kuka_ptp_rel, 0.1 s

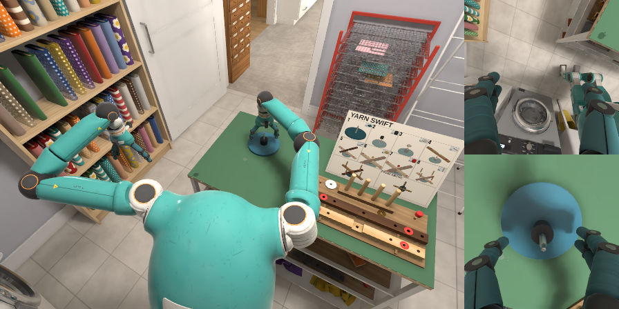R joints 113 34 -70 53 -94 93 -67, 650 -81 65, 1 -2 -100, 35 -94 3, 109, tips 0 -63 146, 12 63 147, -12 62 147. L joints 124 129 -76 127 -64 102 -61, 301 428 210, 0 0 -100, 0 -100 0, 126, tips 0 75 145, 12 -74 147, -12 -74 147. Torso joints 384. Base. Camera -248 -149 955, 64 17 -75, 21 -98 -5

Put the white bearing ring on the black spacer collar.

R: PTP_REL {A1 -0.18, A2 3.39, A3 0.66, A4 5.28, A5 0.81, A6 1.13, A7 2.01}
R: GRIP(94.2)
R: SET_thumb({thumb_x 0.0, thumb_y 2.1, thumb_z 0.7})
R: SET_index({index_x 0.0, index_y -3.3, index_z 0.7})
R: SET_middle({middle_x 0.0, middle_y -4.7, middle_z -0.2})
L: PTP_REL {A1 -0.01, A2 0.03, A3 -0.03, A4 -0.03, A5 -0.02, A6 -0.02, A7 -0.06}
